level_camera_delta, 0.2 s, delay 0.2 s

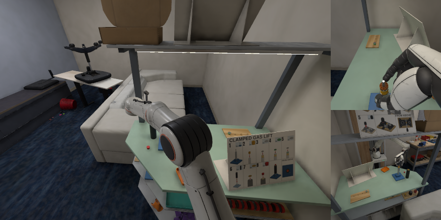R 17 541 666, 18 81 55, 95 0 -30, 20, tips 21 38 177, 22 96 178, 9 62 105, -14 57 94, -30 55 85. Base. Camera 762, 0 56 83, 100 0 0

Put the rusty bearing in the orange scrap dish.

R500501500500500500493t500506500i499498500m500500501r500500500l501500500 B500500500
